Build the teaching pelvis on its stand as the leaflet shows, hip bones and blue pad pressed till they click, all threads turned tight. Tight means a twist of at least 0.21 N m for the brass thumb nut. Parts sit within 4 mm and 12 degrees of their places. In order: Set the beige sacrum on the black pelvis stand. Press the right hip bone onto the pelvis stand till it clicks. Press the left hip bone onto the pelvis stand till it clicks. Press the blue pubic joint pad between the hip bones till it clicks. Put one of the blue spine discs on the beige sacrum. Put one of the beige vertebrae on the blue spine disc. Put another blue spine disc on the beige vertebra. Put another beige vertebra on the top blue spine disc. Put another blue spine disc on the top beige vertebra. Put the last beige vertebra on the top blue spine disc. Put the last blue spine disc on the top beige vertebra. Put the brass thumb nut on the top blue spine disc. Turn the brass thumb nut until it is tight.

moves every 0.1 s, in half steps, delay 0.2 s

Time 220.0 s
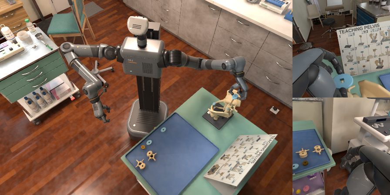C555 R428791413546589503495506400028t517516608i527577609m506543574r487540567e358735512 L635772435466588466423494563017t517477607i526433609m506456567r487458560e593787524

L500506500502500509500
L500516500
L500524500
L500526500
L500528500
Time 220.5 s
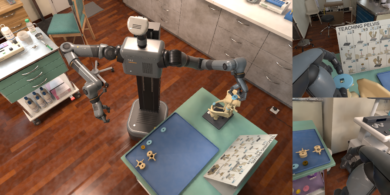C555 R428791413546589503495506400028t517516608i527577609m506543574r487540567e358735512 L635775435462586467423490563017t517477607i526433609m506456568r487458560e593788524

L500532500
L500542500
L500556500
L500556500
L500548500
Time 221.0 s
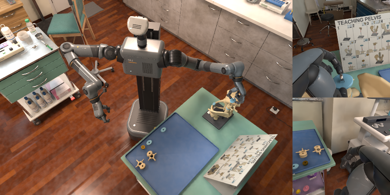C555 R428791413546589503495506400028t517516608i527577609m506543574r487540567e358735512 L635786435462587467423490563017t517477607i526433609m506456568r487458560e588792526

L500536500
L500528500
L500518500
L500508500
hold
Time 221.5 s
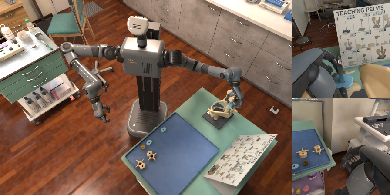C555 R428791413546589503495506400028t517516608i527577609m506543574r487540567e358735512 L635795434462587467423490563017t517477607i526433609m506456568r487458560e584795528

hold
Lt500499500
Li500501500
Lt500501500i500499500
Lt500502500
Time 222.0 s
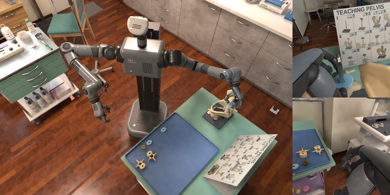C555 R428791413546589503495506400028t517516608i527577609m506543574r487540567e358735512 L635795434462587467423490563017t517477608i526433609m506456568r487458560e584796528

Lt500503500i500498500
Lt500503500i500497500
Lt500505500i500493500m500500501r500500501
Lt500503500m500500504r500501503
Lt500501500m500501505r500501504
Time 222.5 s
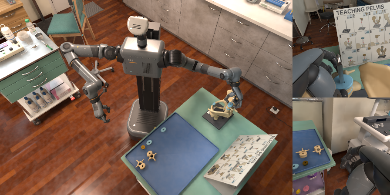C555 R428791413546589503495506400028t517516608i527577609m506543574r487540567e358735512 L635795434462587467423490563023t517482608i526429610m506456568r487458561e584796528

Lr500501504
Lm500500503r500501503
hold
Lr500500501
Lr500500501
hold
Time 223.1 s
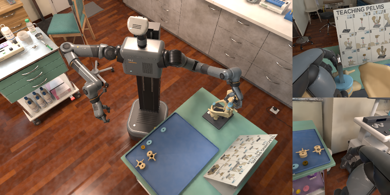C555 R428791413546589503495506400028t517516608i527577609m506543574r487540567e358735512 L635795434462587467423490563026t517483608i527425609m506456575r487460566e584796528

L501496502
L508480506
L516464513
L518460516
L516466513
L509480508
L503494503
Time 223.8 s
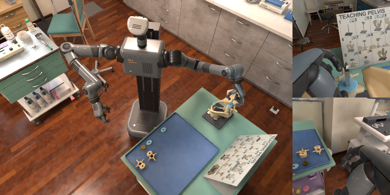C555 R428791413546589503495506400028t517516608i527577609m506543574r487540567e358735512 L638788437462587467423490563026t517483608i527425609m506456575r487460567e588792527

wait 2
Lt500500501i500499502
Lt500504507i500493509
Lt499514514i501482515
Lt500525513i502477512
Lt500524507i501482505
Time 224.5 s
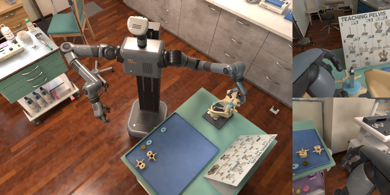C555 R428791413546589503495506400028t517516608i527577609m506543574r487540567e358735512 L638787438462587467423490563031t517485612i527420616m506456575r487460567e588792527

Li501491500
Lt501506499i501495499
Lt500503499
hold
hold
L500472500t500489502i499506501
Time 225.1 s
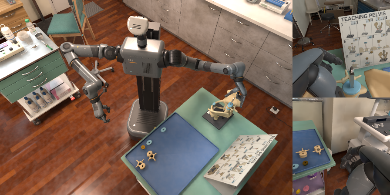C555 R428791413546589503495506400028t517516608i527577609m506543574r487540567e358735512 L638787438462587467423490563070t517512622i529395624m506456575r487460567e588792527

L499442498t500483502i499511501
L488420492500506500500t500484501i499511500
L472416482500512500500t500489500i499508499
L445440465500520500500t500496499i499508499e530472480
L422470450500528500500t500497500i500505500
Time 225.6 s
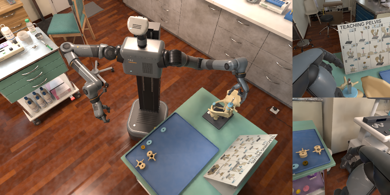C555 R428791413546589503495506400028t517516608i527577609m506543574r487540567e358735512 L635771436461587469426490566046t517495624i528409625m506456575r487460567e595786524

L411488444499534498500t500487499i499509500m500500499r500500499
L409494441499534498500t500497500i500502500m500500501r500499500
L410498442500530500500t500497500i500504500m500500501r500499500
L408502444498528501500t501486499i499517498m500500498r500500498
L410506445498526501500t500501500i500502500m500500499r500501500
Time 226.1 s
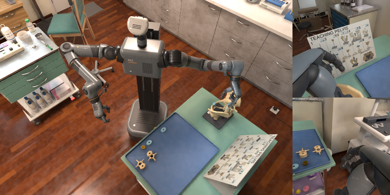C555 R428791413546589503495506400028t517516608i527577609m506543574r487540567e358735512 L612767422455587481447491585035t517488623i527417625m506456575r487459566e599783516

L410506445499522498500t500504500m500500501
L410508442499520498500m500500502
L410510442498518501500m500500501
L408512444498518501500
L410512445498516501500
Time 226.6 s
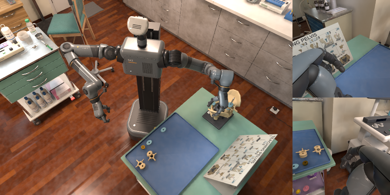C555 R428791413546589503495506400028t517516608i527577609m506543574r487540567e358735512 L587769406452587491467492594035t517488623i527419625m506456575r487460566e602781506

L408510444497516500500e514472452
L410510442499518498500
L411510444500518500500
L410512442498516501500
L410518442497516500500
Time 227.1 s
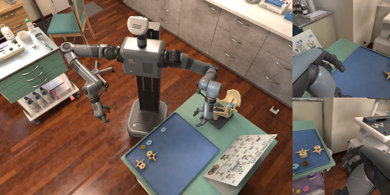C555 R428791413546589503495506400028t517516608i527577609m506543574r487540567e358735512 L562772391452588499483492598035t517489623i527419625m506456575r487460566e606774492

L414526444497516500500
L417538447498516501500
L420550447498516501500
L424556449496514501500
L426560452496514501500
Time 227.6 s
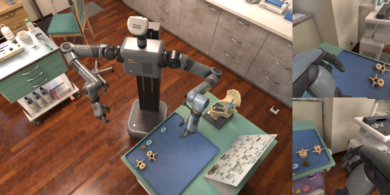C555 R428791413546589503495506400028t517516608i527577609m506543574r487540567e358735512 L539781377453588507499492600035t517489623i527419625m506456575r487460566e605766473

L426562452498514501500
L426564452498514501500
L423564452497514500500
L425564454497514500500
L423564452498514501500
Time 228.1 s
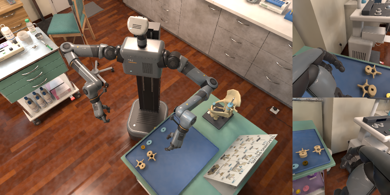C555 R428791413546589503495506400028t517516608i527577609m506543574r487540567e358735512 L519797364455588512513493599035t517489623i527419625m506456575r487460566e594774456

L423564452498514501500
L425562454497514500500
L425564454497514500500
L426562455497512500500
L430558457497512500500
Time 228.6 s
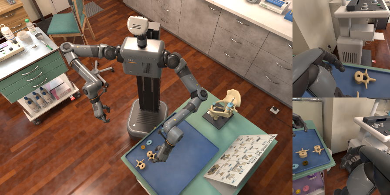C555 R428791413546589503495506400028t517516608i527577609m506543574r487540567e358735512 L498814351457588518527493596035t517489623i527419625m506456575r487460566e575781442

L442546465497510500500
L458532475500506500500
L478518487500504500500
hold
hold
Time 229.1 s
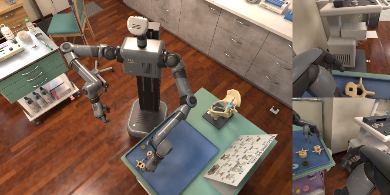C555 R427791413546589503495506400028t517516608i527577609m506543574r487540567e358735512 L485825343459588522535493594035t517489623i527419625m506456575r487460566e559782434

hold
L497522503500498500500
L494544505501498502500
L494554508
L494550505
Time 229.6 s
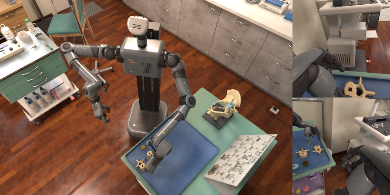C555 R428791413546589503495506400028t517516608i527577609m506543574r487540567e358735512 L485830343458588522534493594035t517489623i527419625m506456575r487460566e558784435

L498544504
L497534503
L497520503
hold
L500500500
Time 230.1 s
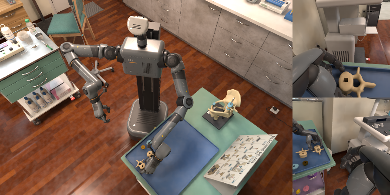C555 R428791413546589503495506400028t517516608i527577609m506543574r487540567e358735512 L484840344458588522534493594035t517489623i527419625m506456575r487460566e555787436

hold
Lt500496500i500503500
Lt500494500i500505500
hold
Lt500496500i500505500
Lt500497500i500505500
Lt500497500i500505500
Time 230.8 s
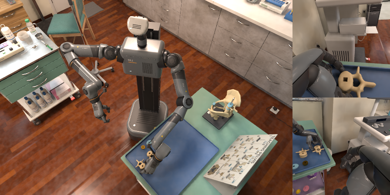C555 R428791413546589503495506400028t517516608i527577609m506543574r487540567e358735512 L484840344458588522534493594028t517484623i526423625m506456575r487460566e555787436

Lt500497500i500505500
Lt500496500i500505500
Lt500499500i500502500
Lt500494499i499506498m500500498r500499499
Lt501489498i499511497m500500497r500500497
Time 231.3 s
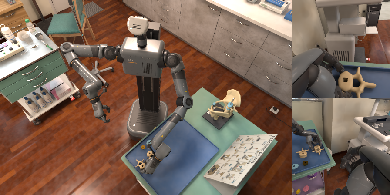C555 R428791413546589503495506400028t517516608i527577609m506543574r487540567e358735512 L484840344458588522534493594022t517481624i526429625m506456575r487460566e555787436

Lt501487498i499512497m500500497
Lt502487498i499512497m500500497r500500497
Li499513497m500500497r500500497
Lm500500497r500500497
Lm500500497r500500497
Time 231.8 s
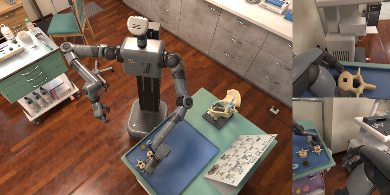C555 R428791413546589503495506400028t517516608i527577609m506543574r487540567e358735512 L484840344458588522534493594019t516479623i526430625m506456572r487460563e555787436

hold
Lm500500497r500499497
L500492500
L500484500t503488498m500500497
L500486500m500500497r500499499
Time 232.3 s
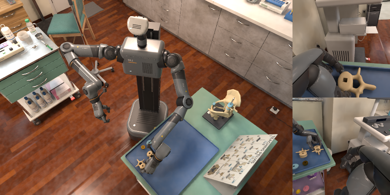C555 R428791413546589503495506400028t517516608i527577609m506543574r487540567e358735512 L484840344458588522534493594019t516479623i526430625m506456566r487459558e555787436

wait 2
Lm500499499r500499499
L500496500
L500474500
L499448498500498500500
L494426499496490498500
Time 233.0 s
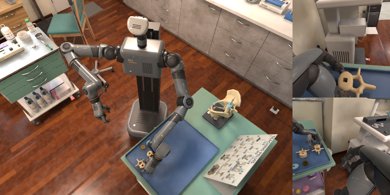C555 R428791413546589503495506400028t517516608i527577609m506543574r487540567e358735512 L484837344458588522534493594020t516479623i526430625m506455563r486457556e556786436

L486412502492482499500
L480406501487476497500
L474398501485472497500e512490498
L473396502483470498500
L471398503483472498500
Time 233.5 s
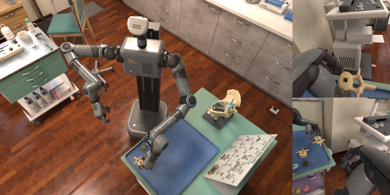C555 R428791413546589503495506400028t517516608i527577609m506543574r487540567e358735512 L480815344457590509520500598020t516479623i526430625m506455563r486457556e561784436

L470400502483472498500
L474408501485472497500
L480424501487478497500
L484448500492486499500
L493474501
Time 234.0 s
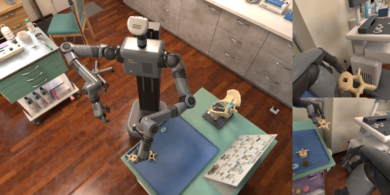C555 R428791413546589503495506400028t517516608i527577609m506543574r487540567e358735512 L473788344459590484493515599020t516479623i526430625m506455563r486457556e556781432

L498492501500498500500
L500500500
hold
hold
Lt504488498
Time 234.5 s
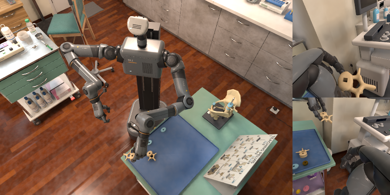C555 R428791413546589503495506400028t517516608i527577609m506543574r487540567e358735512 L472783344460589480488517598020t516479623i526430625m506455563r486457556e554780431

B500500505
B500500517
L503500500 B500500536
R504500499 B500500552
L509500498 B500500563
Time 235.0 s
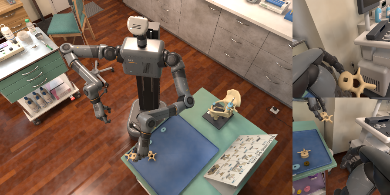C555 R432791411546589505499506400028t517516608i527577609m506543574r487540567e358735506 L480783343461590478484517597020t517479623i526430625m506455563r486457556e559780434

R506500498 B500500566
R503498500 B500500563
B500500554
B500500540
L496498501 B500500523
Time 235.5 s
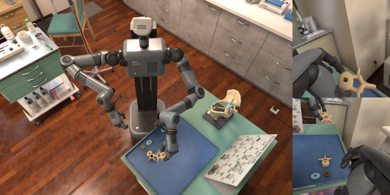C555 R461791401543589515522506403028t517516608i527577609m506543574r487540567e366735477 L523783346467589470462517591020t517479623i526430625m506455563r486457556e578780453

R496500501
L494498499
R496500501
L498500501
hold
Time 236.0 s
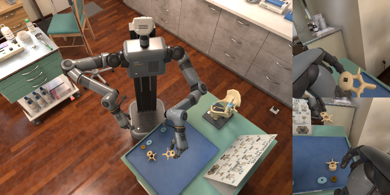C555 R465791400543589517526506404028t517516608i527577609m506543574r487540567e368735472 L529783348469589468458517589020t517479623i526430625m506455563r486457556e580780457

hold
hold
hold
hold
Lt501487498e483518501
Le470528502
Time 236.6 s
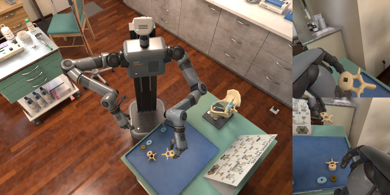C555 R465791400543589517526506404028t517516608i527577609m506543574r487540567e368735472 L529783348469590468459517589020t517479623i526430625m506455563r486457556e580780457

L500490500e473520499
L500464500
L500436500
L503412503500496500500
L511406509500488500500
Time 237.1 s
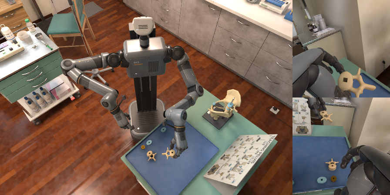C555 R465791400543589517526506404028t517516608i527577609m506543574r487540567e368735472 L529778348468589468458517589020t516479623i526430625m506455563r486457556e575782455

L523428525500474503500
L537454535498460504500
L543478539498454504500
L545488541499450506500
L543494539499450506500t504488498
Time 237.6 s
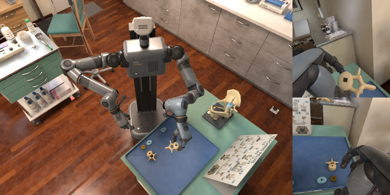C555 R465791400543589517526506404028t517516608i527577609m506543574r487540567e368735472 L536760353474588461439516577020t516479623i526430625m506455563r486457556e575778452

L543494542498452504500e503504503
L546496545498452504500e503504503
L547496544498454504500e500504503
L538494536498466504500e476520502
L533496530500474503500e419554503
